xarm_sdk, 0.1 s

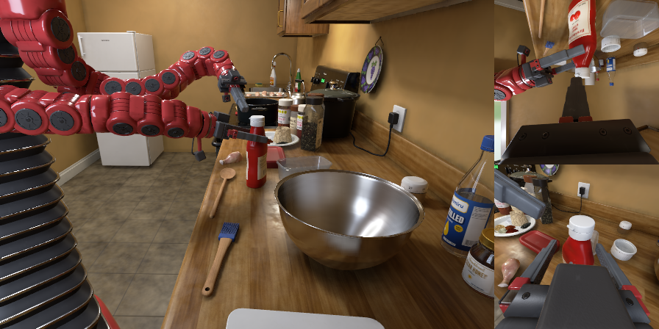R 511 560 151, 27 92 -30, 96 -28 0, 78. L 451 573 221, 82 -33 -47, 35 94 -6, 0. Camera 1067 -11 374, -67 65 -37, 70 72 0
right.set_servo_cartesian([510.9, 560.0, 150.5, -179.9, -72.8, 73.4])
right.set_gripper_position(827)
left.set_servo_cartesian([451.5, 573.0, 220.8, -172.6, 61.5, 166.3])
left.set_gripper_position(0)

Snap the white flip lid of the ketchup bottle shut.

right.set_servo_cartesian([510.3, 554.7, 151.5, -180.4, -72.7, 73.8])
right.set_gripper_position(849)
left.set_servo_cartesian([435.0, 604.0, 187.3, -190.0, 50.8, 142.5])
left.set_gripper_position(415)
